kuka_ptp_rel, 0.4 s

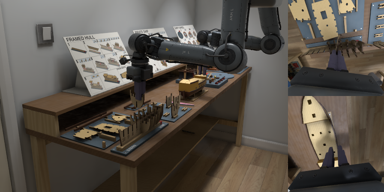R joints -22 -3 6 120 -2 -98 -94, 302 -271 942, 0 1 -100, -100 1 0, 16. L joints -11 16 2 111 60 -108 102, 333 388 963, 1 0 -100, -35 -94 0, 4. Torso joints 774. Base. Camera -215 1296 1277, 48 -83 -28, -86 -50 -1

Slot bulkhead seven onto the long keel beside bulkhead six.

L: PTP_REL {A1 -1.89, A2 -0.81, A3 8.06, A4 -1.63, A5 4.82, A6 -0.03, A7 3.02}
L: GRIP(0.3)
